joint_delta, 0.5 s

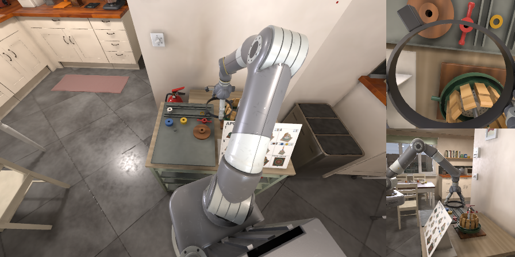R joints 42 36 21 97 -31 58 -10, 575 -250 222, 0 1 -100, 94 -34 0, 152, tips 0 -95 174, 30 89 178, 0 95 176, -30 89 178. Torso joints 828. Base. Camera 8 132 907, 55 -20 -81, -34 -94 0

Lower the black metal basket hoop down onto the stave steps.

R522584413282517636561499t500522508i500492503m500484506r500491503 B500500500
